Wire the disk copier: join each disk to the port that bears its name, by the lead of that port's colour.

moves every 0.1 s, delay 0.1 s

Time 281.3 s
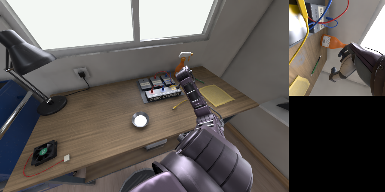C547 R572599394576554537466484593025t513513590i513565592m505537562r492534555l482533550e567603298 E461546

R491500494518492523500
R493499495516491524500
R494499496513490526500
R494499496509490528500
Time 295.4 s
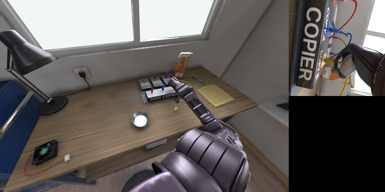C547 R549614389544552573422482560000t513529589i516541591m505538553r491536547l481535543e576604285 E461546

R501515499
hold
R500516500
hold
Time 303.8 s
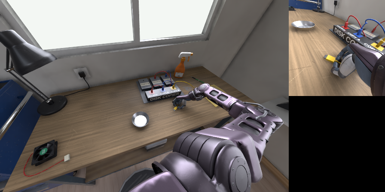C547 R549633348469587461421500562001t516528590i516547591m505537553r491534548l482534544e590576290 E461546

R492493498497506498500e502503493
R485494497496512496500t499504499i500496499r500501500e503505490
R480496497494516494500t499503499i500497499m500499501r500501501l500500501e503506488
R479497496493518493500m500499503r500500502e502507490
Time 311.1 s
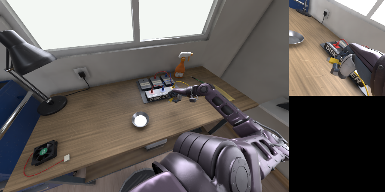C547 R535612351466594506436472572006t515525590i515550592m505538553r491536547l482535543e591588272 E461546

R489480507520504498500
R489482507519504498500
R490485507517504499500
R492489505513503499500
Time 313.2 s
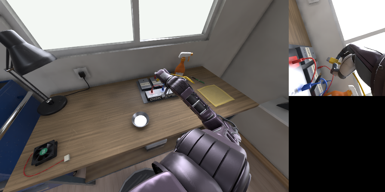C547 R515591379511565575435448555006t516525591i515550592m505538553r491536547l482535543e571601296 E461546

R472501539507514487500t501511495i502489494
R472503539507514487500t501512494i502488493
R471504539505514486500
R471506538503514486500
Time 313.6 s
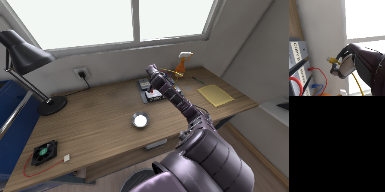C547 R506591394536554576438454563005t516525590i518549592m505538553r491536547l482535543e550604310 E461546

R474512534500515486500
R478518529495516486500
R483523523491516487500
R486526518487516488500
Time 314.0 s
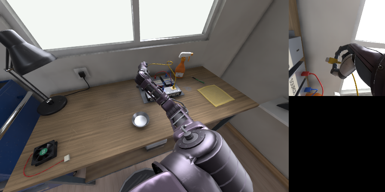C547 R497595407561546564445466577005t515525591i520549592m505538553r491536547l482535543e527602318 E461546

R490528513486515489500
R491528510486514490500t503513495i497488492
R493528508488511492500
R495526505491508495500
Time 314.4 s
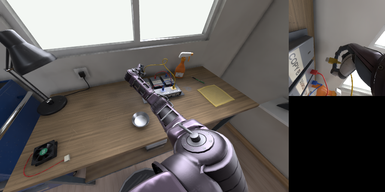C547 R494605412579545542459488590005t515525591i519549592m505538553r491536547l482535543e510594322 E461546

R497523502
R499519499
R500511498t503509496i499491494
Rt502505498i498494497
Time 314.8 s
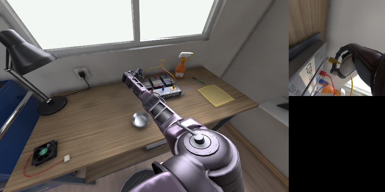C547 R493614413582545535464495593005t516526591i518549592m505538553r491536547l482535543e505592322 E461546

R500500499
Rt500506498
Ri500495497
hold
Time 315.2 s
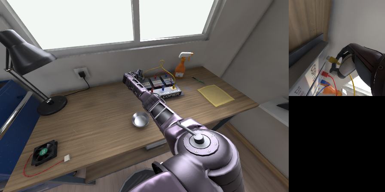C547 R494615413582545535463495593006t518525591i516549592m505538553r491536547l482535543e505592322 E461546

hold
hold
hold
R501498498
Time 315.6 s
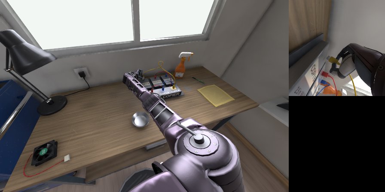C547 R493615413582545535463495593006t517525591i515549592m505538553r491536547l482535543e505592322 E461546

hold
hold
R500499498
hold
hold
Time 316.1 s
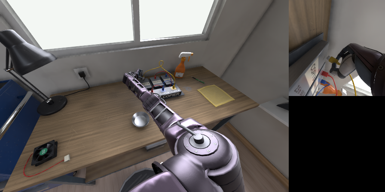C547 R494614413582545535463495593006t517525591i515549592m505538553r491536547l482535543e506593322 E461546

R500500499498500497500t499506497
R500500499496499495500
R499501499494499493500
R499501499493499493500
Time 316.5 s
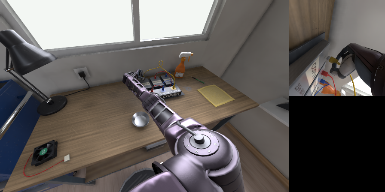C547 R494615413584542534462501593006t517525591i515549592m505538553r491536547l482535543e504591322 E461546

R500501499494499494500
R500500498496499495500
hold
R500499499499500499500
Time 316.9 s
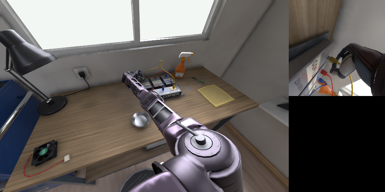C547 R494615413587538532462510592006t517525591i515549592m505538553r491536547l482535543e502590322 E461546

hold
hold
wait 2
R500499498502500501500
R500500498503500502500
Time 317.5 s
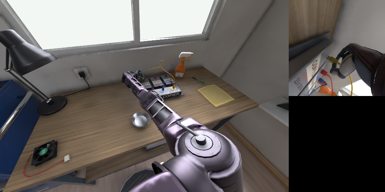C547 R494615413587538532462510592006t517525591i515549592m505538553r491536547l482535543e502589322 E461546

R500501498
R500502499
R500502499501500500500
R500502499t498506497
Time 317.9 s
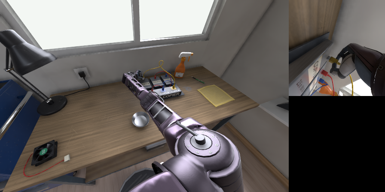C547 R494616413586539533462507592006t517525591i515549592m505538553r491536547l482535543e503590322 E461546

R500502499
R500502499
hold
R500501498i501493497
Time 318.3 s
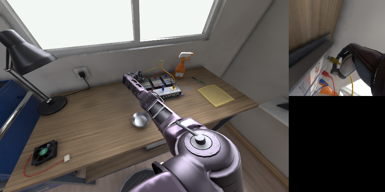C547 R494617413586538533462506592006t515525590i515550592m505538553r491536547l482535543e502590322 E461546

Rt501507497i502492496
Rt501508497i502491495
Rt502510496i502490494
Rt502511496i502489494
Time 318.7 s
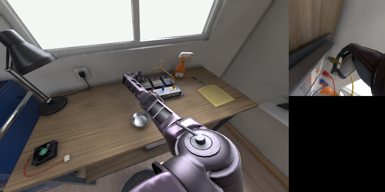C547 R494617413586538533462506592006t515526590i516550592m505538553r491536547l482535543e502590322 E461546

Rt502512495i502488493
hold
hold
Ri499487492
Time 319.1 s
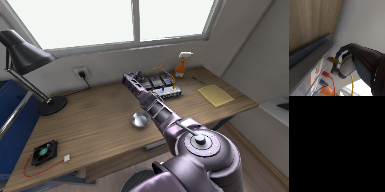C547 R494617413586539533462506592005t515526590i519550592m505538553r491536547l482535543e502590322 E461546

hold
hold
hold
hold
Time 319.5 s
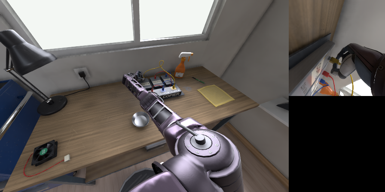C547 R494617413586538533462506592005t515526591i515550592m505538553r491536547l482535543e502591322 E461546

hold
hold
hold
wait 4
Rt503514493i503486492
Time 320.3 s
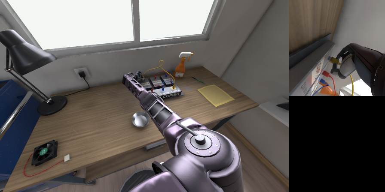C547 R494617413586538533462507592005t515526591i515550592m505538553r491536547l482535543e502590322 E461546

Rt503518490i503483489
R500501499i504483489
R501502499t503519489i504482488
R501504499
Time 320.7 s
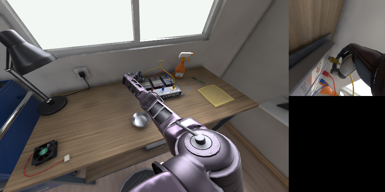C547 R494618413586538533462506592005t515526591i515549592m505538553r491536547l482535543e502591322 E461546

R501505500
R500506500
R499506499
hold
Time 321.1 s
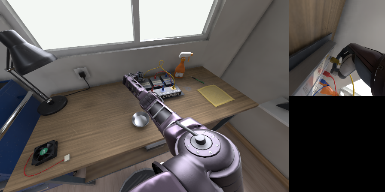C547 R494618414586538533462506592005t515526591i515549592m505538553r491536547l482535543e502590323 E461546

hold
hold
hold
hold
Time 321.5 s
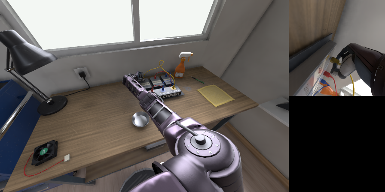C547 R494619414586538533462506592005t515526591i515549592m505538553r491536547l482535543e502590323 E461546

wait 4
R499505499t504523485i505479484
R498507499t504524484i505478483
R498509499t504525484
R498511499
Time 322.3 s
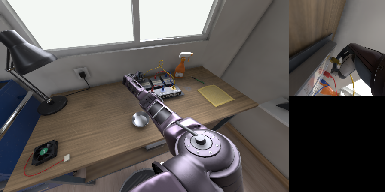C547 R494619414586538533462506592005t515526591i515549592m505538553r491536547l482535543e501590323 E461546

R499512499
R499512499
R499509499
hold
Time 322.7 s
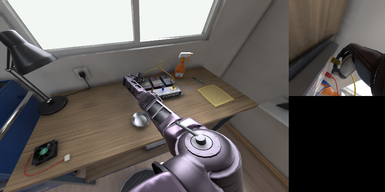C547 R494621414586538533462506592004t513526591i515550592m505538553r491536547l482535543e500590323 E461546

hold
R499505499t503513493i503487492
R499501499t501500500i500499500
R499500499t500498500i500502500
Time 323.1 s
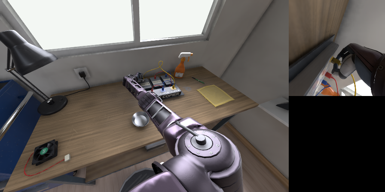C547 R494620414586538533462506592005t513526591i515550592m505538553r491536547l482535543e501590323 E461546

R499499499t500496500i500504500
Rt500491499i499511499m500499502r500500501l500500501
R499498498t499486499i498516499m500499506r501497503l501498502
R495497497t500490500i498511499m500498506r500498505l500498504
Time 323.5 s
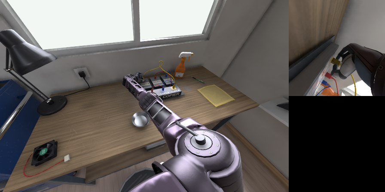C547 R494620413586538533462507592016t513519590i514558592m505537554r491536548l482535543e501590322 E461546

R491496495t500496500m500500505r500499503l500499503
R484493492m500500504r500500502
R479490490500499501500m500501503r500500502l500501503
R477482487499497503500
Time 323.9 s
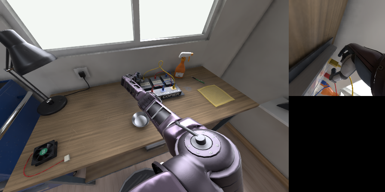C547 R489619411586539533462507592026t513512590i513566591m505536561r492534552l481533547e499590321 E461546

R479475485498495506500r500500502l501500501
R481468483497493508500r500500502l501500501
R483463482496492509500e502512494
R484461483496491509500l500500501e493510491
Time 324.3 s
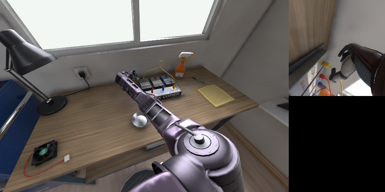C547 R481609406580547538454506589027t513512590i513566591m505537562r492533554l482534549e501595319 E461546

R484462483496491509500r500500501l500499501e485506490
R484462483496492509500e477501489
R485464484496492509500e468498486
R488470486497494508500e467495486
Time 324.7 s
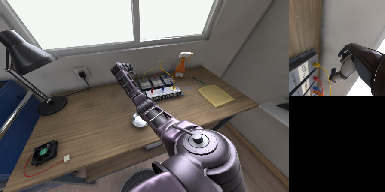C547 R474595400568559544443504582027t513512590i513566591m505537562r492533555l482533550e493596314 E461546

R490477489498495506500e472493488
R494487493e484495493
hold
hold
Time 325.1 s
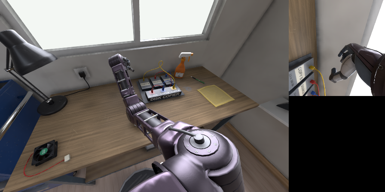C547 R471587397560565546438502578027t513512590i513566591m505537562r492533555l482533550e485594311 E461546

R500499499500500500500
hold
hold
hold
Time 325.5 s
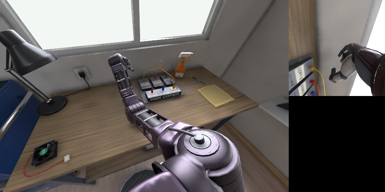C547 R471587397560565546438503578027t513512590i513566591m505537562r492533555l482533550e485594311 E461546

hold
hold
hold
hold
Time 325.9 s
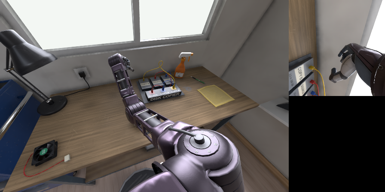C547 R471587397560565546438503578027t513512590i513566591m505537562r492533555l482533550e485594311 E461546

done
